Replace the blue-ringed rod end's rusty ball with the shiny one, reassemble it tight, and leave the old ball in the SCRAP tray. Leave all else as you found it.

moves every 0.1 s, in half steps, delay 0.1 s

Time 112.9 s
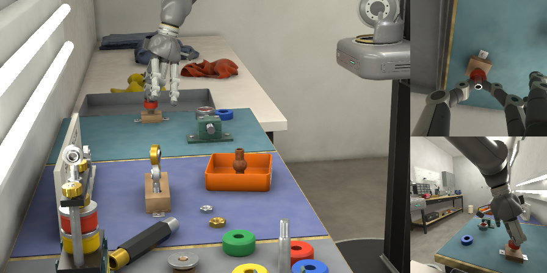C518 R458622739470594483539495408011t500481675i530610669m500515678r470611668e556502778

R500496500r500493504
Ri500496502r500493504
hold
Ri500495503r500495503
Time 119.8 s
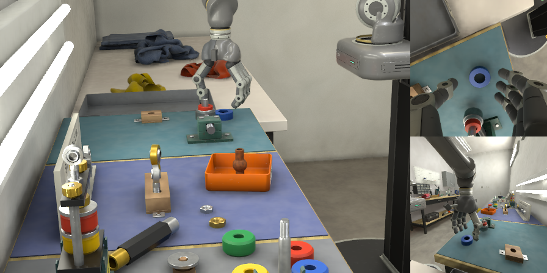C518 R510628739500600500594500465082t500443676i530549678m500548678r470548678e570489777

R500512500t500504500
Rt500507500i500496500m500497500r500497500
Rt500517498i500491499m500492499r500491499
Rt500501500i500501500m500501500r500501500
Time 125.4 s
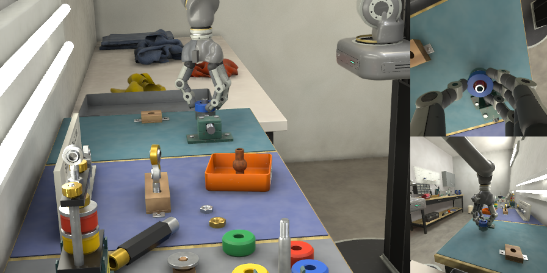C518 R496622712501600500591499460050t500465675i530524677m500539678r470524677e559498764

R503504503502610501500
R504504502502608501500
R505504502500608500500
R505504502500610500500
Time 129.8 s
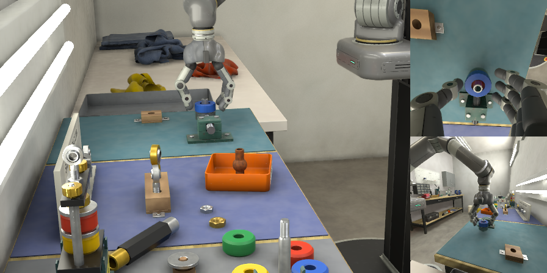C518 R497623712500600500598500520070t500454676i530543678m500547678r470543677e580500708

R500500500500394500500
R500500500500394500500
R500498500500394500500
R500500500500394500500
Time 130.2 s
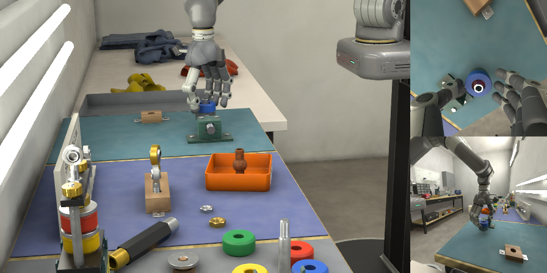C518 R497623712500600500553500585067t500454676i530543678m500544678r470544678e578496717

R500500500498394499500
R500500500498394499500
R500498500500394500500
R502498501500394500500
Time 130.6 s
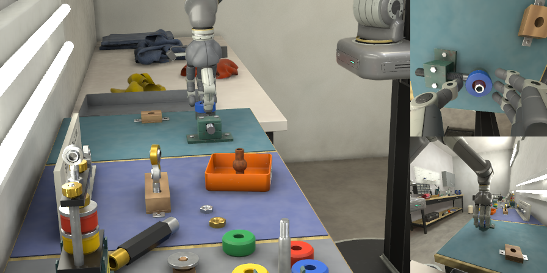C518 R497623712500600500474500597067t500454676i530543678m500544678r470544678e574494726

R502500501500394500500
R500502500500396500500
R500500500498396499500
R502498501498394499500
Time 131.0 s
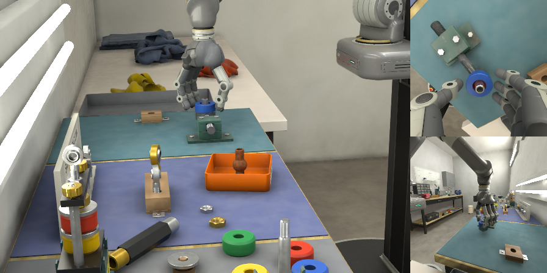C518 R497623712500600500412500547067t500454676i530543678m500544678r470544678e572492733

R501498503500394500500
R499500502500394500500
R500502500500394500500
R500502500500394500500
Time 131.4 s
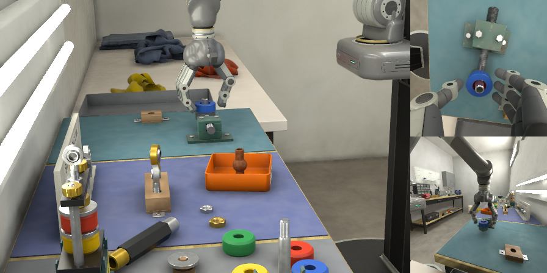C518 R497622712500600500405500468067t500454676i530543678m500544678r470544678e569492740

R500500500500394500500
R499498502500394500500
R499500502500394500500
R500500500500394500500
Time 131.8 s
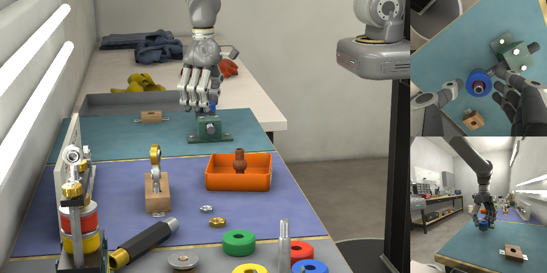C518 R497622712500600500458500409067t500454676i530543678m500544678r470544678e567492747

R500500500500394500500
R500500500500394500500
R500500500500394500500
R500500500500394500500
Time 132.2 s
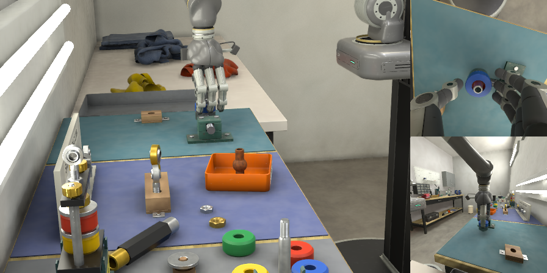C518 R497622712500600500538500407067t500454676i530543678m500544678r470544678e564493753

R500500500500394500500
R500500500500394500500
R498500499500394500500
R498500499500394500500
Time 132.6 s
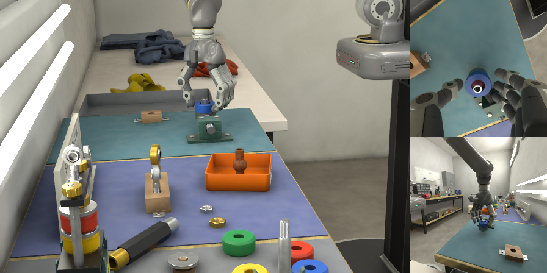C518 R497622712500600500593500464067t500454676i530543678m500544678r470544678e561495760

R500500500500400500500
R500500500500424500500
R500500500500452500500
R500500500500476500500
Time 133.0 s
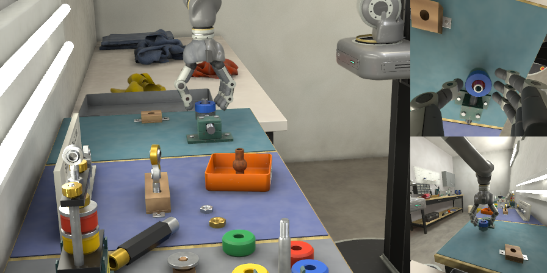C518 R497622712500600500596500529067t500454676i530543678m500544678r470544678e559498765

hold
hold
R501500498
hold
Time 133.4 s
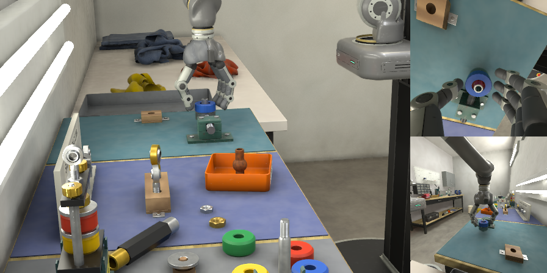C518 R497622712500600500594500535067t500454676i530543678m500544678r470544678e559498766

hold
R501502498
hold
hold
hold
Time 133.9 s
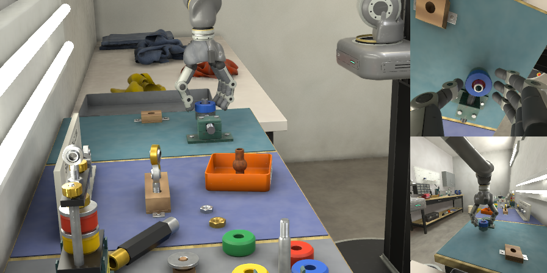C518 R497623712500600500594500535067t500454676i530543678m500544678r470544678e558498766

R502500501500502500500t500508500i500492500m500492500r500491500
R500500500500504500500t500512500i500488500m500488500r500488500
R500500500500504500500t500512500i500488500m500488500r500488500
R500500500500504500500t500504500i500488500m500493500r500487500
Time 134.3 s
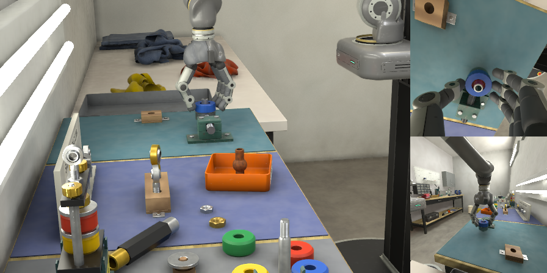C518 R497623712500600500594500533054t500460676i530535678m500538678r470535678e559498766

R501500503500506500500t500498500i500489501m500501500r500487500
R501500503500508500500i500489500r500487499
R497500501500518500500t500507498i500499499m500496499r500498499
R496500500500536500500t500520495i500496497m500489498r500496497
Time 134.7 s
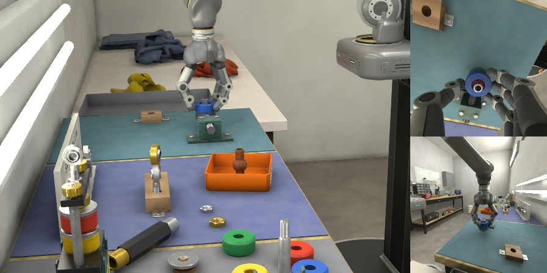C518 R497623712500600500596500527056t500458676i530524679m500538679r470521678e559498766

R498500499500566500500t500531491i500492496m500483496r500492496
R500498500500594500500t500531490i500488496m500481496r500487495
R502498501500604500500t500531489i500487496m500479495r500486495
R504498502500606500500t500530490
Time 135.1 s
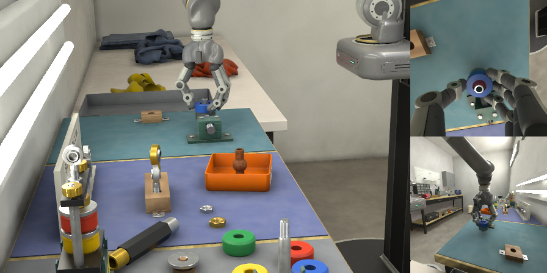C518 R497623712500600500596500472051t500464675i530524677m500538678r470522677e560497762

R504498502500608500500
R504498502500606500500
R504498500500606500500
R504498500500606500500
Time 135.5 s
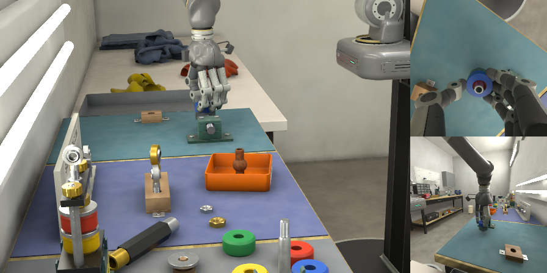C518 R497623712500600500546500411050t500464675i530523677m500538678r470522677e563494756

R504498500500608500500
R504498500501606498500
R505498498501606498500
R505498498500606500500
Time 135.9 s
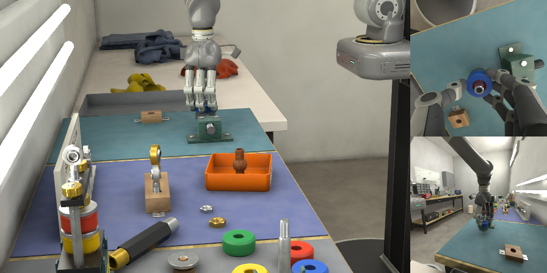C518 R497623712500600500466500406050t500464675i530523677m500538678r470522677e565493750

R505498498500606500500
R506498496501608498500
R504498495501608498500
R504498495500606500500
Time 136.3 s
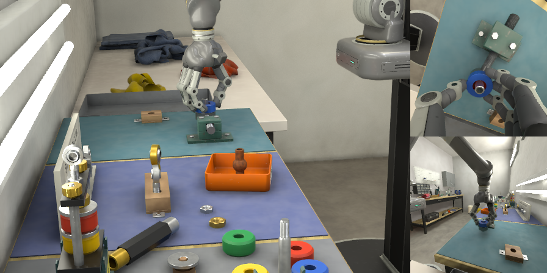C518 R497623712500600500408500461050t500464675i530523677m500538678r470522677e568492743

R504498495500606500500
R504498495500606500500
R502498495501606498500
R502498495501606498500
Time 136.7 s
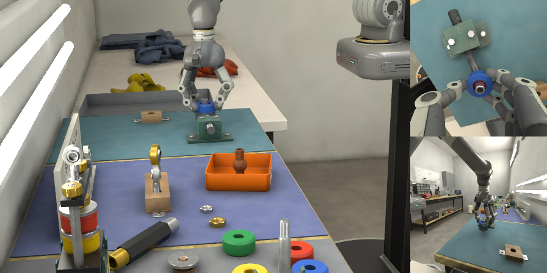C518 R498623712500600500408500540050t500464675i530523677m500538678r470522677e571492736

R502498496500606500500
R502498496500606500500m500477495r500487496
R502498496500606500500
R501500498500606500500
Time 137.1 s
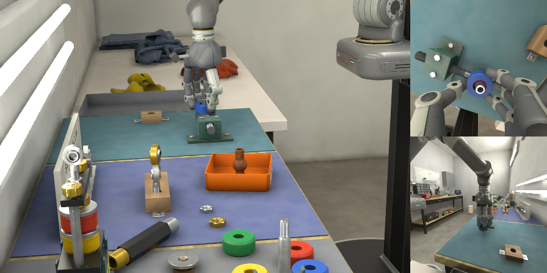C518 R497623712500600500466500594050t500464675i530523677m500538678r470522677e574493728

R501500498498606499500
R501498498498606499500
R501500498500608500500
R501500498500608500500
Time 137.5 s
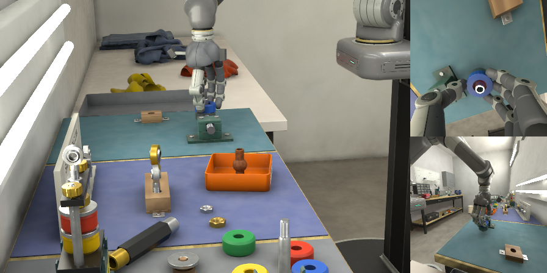C518 R497623712500600500545500589050t500464675i530523677m500538678r470522677e576495720

R500500500500606500500
R502500501500606500500
R502500501500606500500
R502500501500602500500
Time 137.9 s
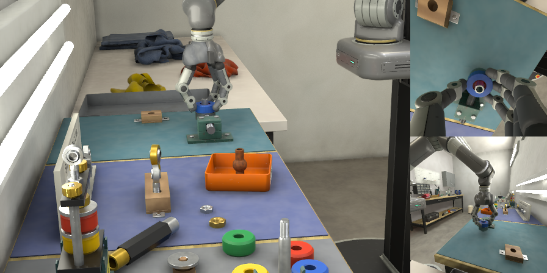C518 R497623712500600500596500528050t500464675i530523677m500538678r470522677e579499711

R502500501500578500500e515528456
R503500499500550500500e517530455
R503498499500524500500
hold
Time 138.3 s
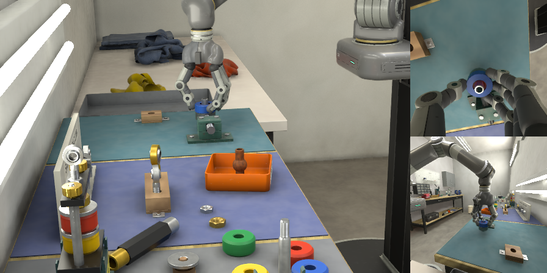C518 R497623712500600500597500477050t500464675i530523677m500538678r470522677e582505702

hold
Rt500523493i500492498m500483496r500490497e505506489
R503500499500496500500t500508498i500497499m500494499r500497499
R503500499500494500500t500499500i500501500m500501500r500501500e506508487
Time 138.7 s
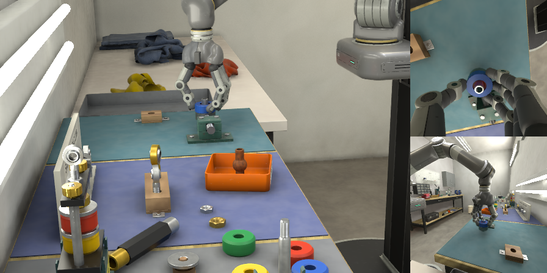C518 R497623712500600500597500476051t500464676i530523677m500538678r470522677e582507700

R503500499500492500500t500498500i500502500m500502500r500502500e507510488
Rt500498500i500503500m500503500r500504500e505506493
R503500499500492500500t500497500i500505500m500504500r500505500
R503500499500480500500t500490500i500519500m500509500r500519500
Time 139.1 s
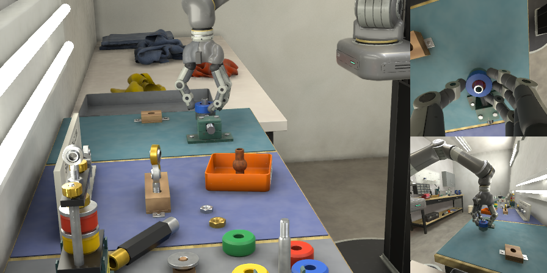C518 R497623712500600500598500480057t500460676i530526677m500541678r470525677e583508698

R503500499500462500500t500489500m500506500r500518501
R502498501500432500500m500501500
R501498503500406500500t500499500i500505500
R500500500500396500500t500503500m500497500
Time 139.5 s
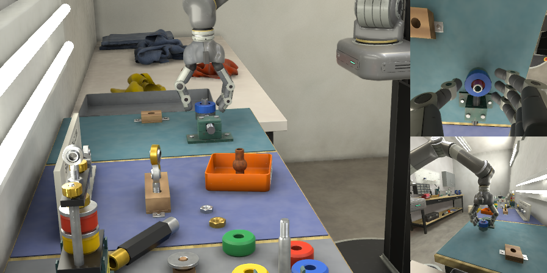C518 R497623712500600500598500520072t500450676i530543677m500546679r470542678e582505702

R500500500500396500500
R500498500500394500500
R500498500499394502500
R500500500498394499500
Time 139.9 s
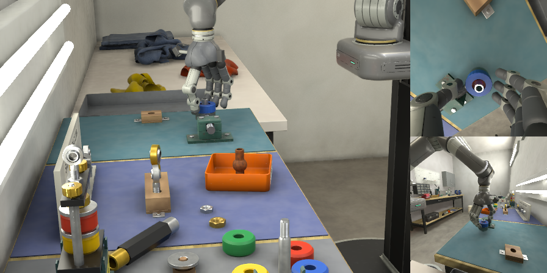C518 R497623712500600500553500585067t500453676i530544678m500544679r470543678e579499711

R500500500498394499500
R500498500500394500500
R502498501500394500500
R502500501500394500500
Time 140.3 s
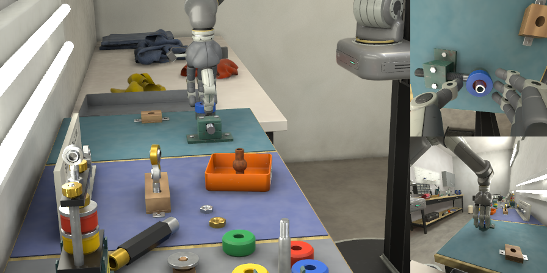C518 R498623712500600500474500597067t500453676i530544678m500544679r470543678e576495720

R499500502500394500500
R500500500498394499500
R500500500498396499500
R501500503500394500500
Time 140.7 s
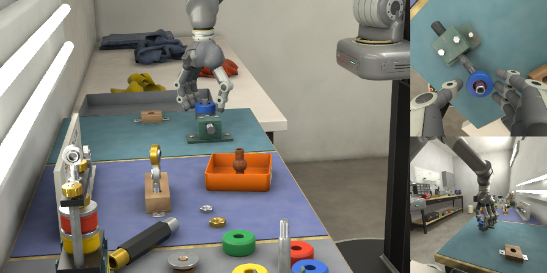C518 R498623712500600500412500547067t500453676i530544678m500544679r470543678e574493729

R501500503500394500500
R500498500500394500500
R500500500500394500500
R500500500500394500500
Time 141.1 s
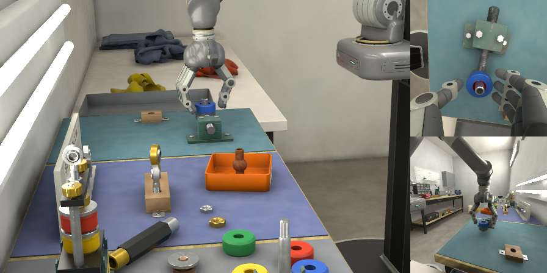C518 R497623712500600500405500468067t500454676i530544678m500544679r470543678e571492736

R499500502500394500500
R499500502500396500500
R500500500500394500500
R500500500500394500500
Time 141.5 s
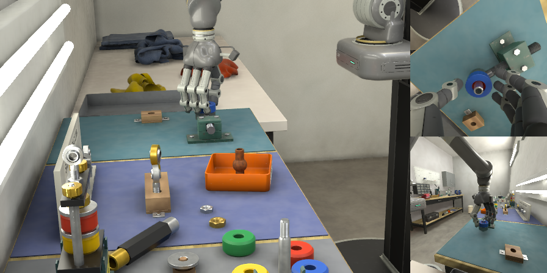C518 R497623712500600500458500409067t500453676i530544678m500544679r470543678e568492743

R500500500500394500500
R500500500501394498500
R500500500501394498500
R500500500500394500500
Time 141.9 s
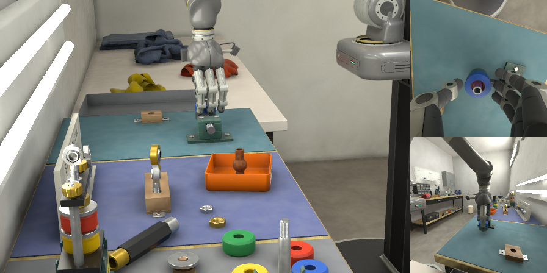C518 R497623712500600500538500407067t500454676i530544678m500544679r470543678e565493750

R500500500498394499500
R500500500500398500500
R497500501500398500500
R500500500500396500500
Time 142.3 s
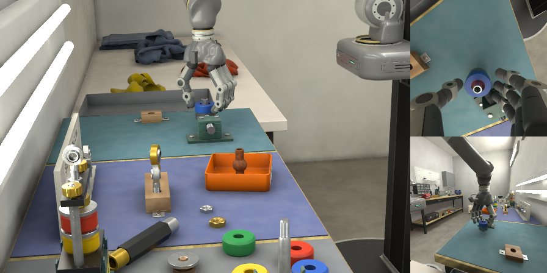C518 R497623712500600500593500463067t500454676i530544678m500544679r470543678e563495756

R500500500500398500500
R500500500500420500500
R501500498498450499500
R500500500498476499500e493506516
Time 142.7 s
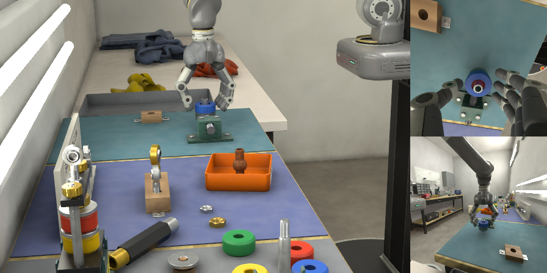C518 R497623712500600500596500528067t500454676i530544678m500544679r470543678e560497762

R500500500500492500500
hold
hold
R500498500500502500500t500503500i500497501m500496500r500496500
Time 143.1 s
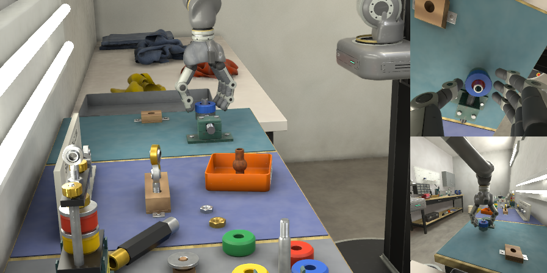C518 R497623712500600500594500535067t500454676i530544678m500544679r470543678e559498764

R499498502500504500500t500512500i500489501m500488500r500488500
R500500500500506500500t500512500i500488500m500488499r500488500
R501500498500506500500t500512500i500488500m500487500r500487500
R500500500500504500500t500499500i500487500m500500499r500487500
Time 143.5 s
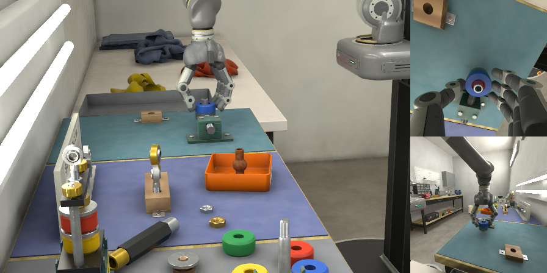C518 R497623712500600500595500532053t500460676i530534678m500537679r470533678e559497764

R500500500500506500500i500488500r500487500
R500500500500520500500i500488500r500493500
R498500499500538500500t500514497i500498498m500491498r500498498
R497500501500566500500t500527492i500495496m500485497r500494496
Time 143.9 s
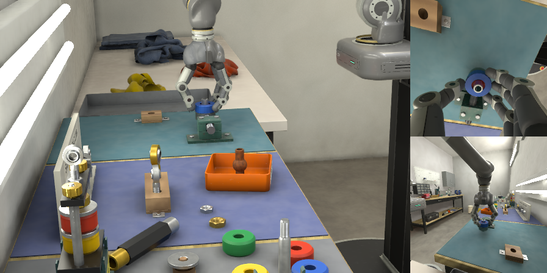C518 R497623712500600500598500521056t500459676i530522679m500538678r470521679e560497763

R497500501500594500500t500535488i500491495m500481496r500488494
R502500501500606500500t500532489i500489496m500480496
R502498501500606500500m500478495
R504498502500606500500i500489496
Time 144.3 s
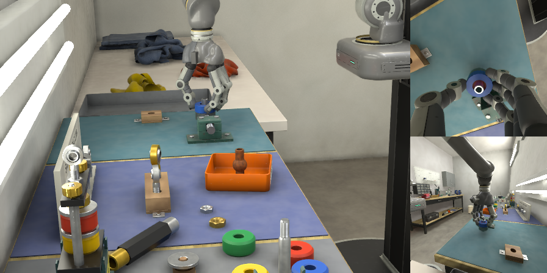C518 R497623712500600500588499453051t500463675i530523677m500538678r470521677e561496758

R504498502502608501500
R504498500502608501500
R504498500500608500500
R504498500500608500500
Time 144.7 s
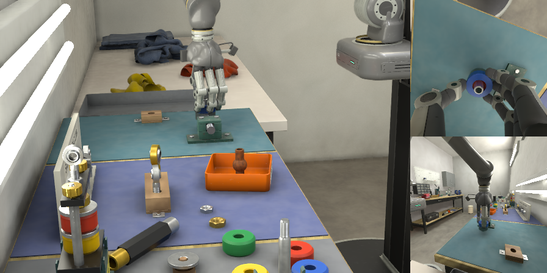C518 R497623712500600500526500403051t500463675i530522677m500538678r470521677e564494752

R504498500501608498500
R505498498501608498500
R505498498501608498500
R505498498502608501500
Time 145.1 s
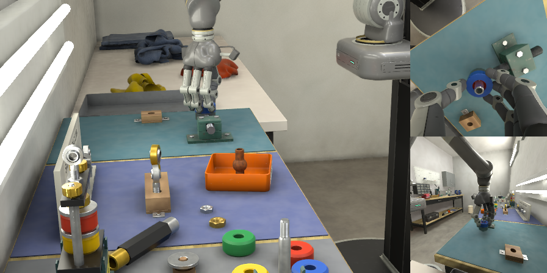C518 R497623712500600499446500416051t500464675i530522677m500538678r470522677e567492746

R506498496502608501500
R506498496501608498500
R504498495499608497500
R504500495501608498500
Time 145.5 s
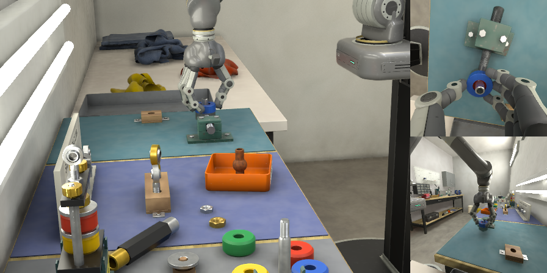C518 R498623712500600500402500483051t500464675i530523677m500538678r470522677e570492739

R504500495501606498500
R502498496500606500500
R502498496500608500500
R502500496501608498500
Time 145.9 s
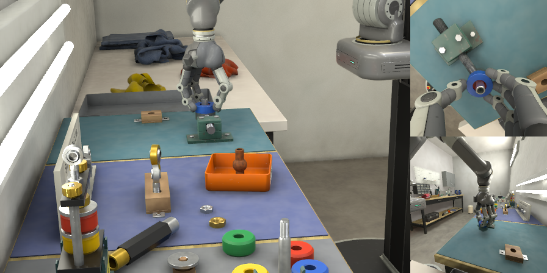C518 R498623712499600500420500560051t500464675i530523677m500538678r470522677e573492731

R502500496499608497500
R502498496498606499500
R501498498500606500500
R501500498500608500500
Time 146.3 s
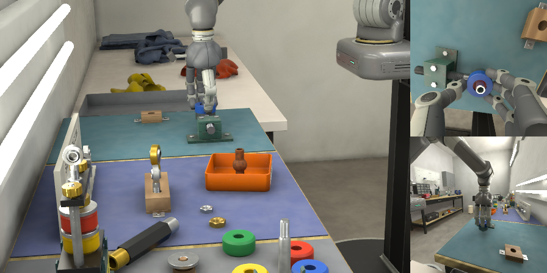C518 R497623711500600500489500599051t500464675i530523677m500538678r470522677e575494724

R501500498500610500500
R501500498498610499500
R503500499498606499500i500491497r500484495
R503500497500582500500
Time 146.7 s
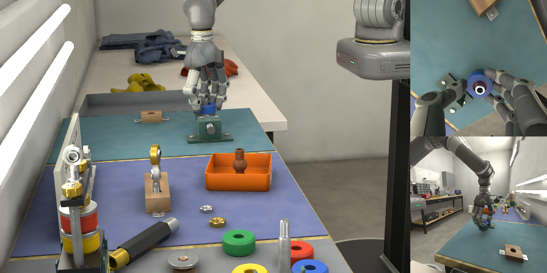C518 R496624712500600500564500577050t500465675i530520676m500538678r470525677e577498715

R506500496500554500500i500495498m500477495r500480494
R506500496500530500500
Ri500499499r500478492
R506500492
